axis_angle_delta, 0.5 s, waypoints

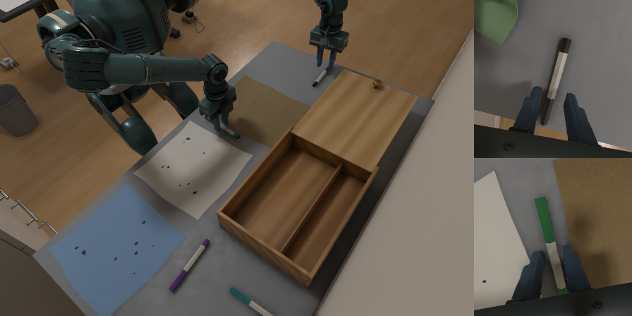R 424 -53 21, -1 0 -100, 5 100 0, 26. L 568 341 49, 5 1 -100, -100 -3 -5, 30. Base. Camera 897 -526 739, -40 44 -80, 80 60 -6

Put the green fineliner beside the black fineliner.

right position: 0.0 0.0 -0.9
left position: 0.0 0.0 0.0; rotation: 0.03 -0.81 -0.59 0.1
base: 0.0 0.0 0.0
